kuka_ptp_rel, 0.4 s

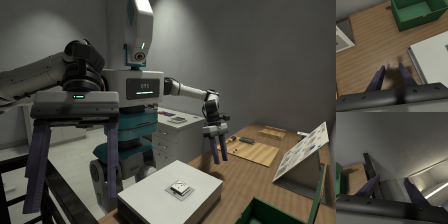R joints 87 71 -67 107 -121 91 60, 552 -457 1119, 56 -32 -76, -50 -87 0, 88. L joints 72 51 -82 117 -119 77 55, 487 190 907, 35 -8 -93, -20 -98 0, 50. Torso joints 390. Base. Camera 784 -521 1296, -66 72 -23, 73 68 4

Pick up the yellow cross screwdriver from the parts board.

L: PTP_REL {A1 -5.64, A2 12.37, A3 -0.04, A4 4.41, A5 -12.38, A6 -1.60, A7 19.40}
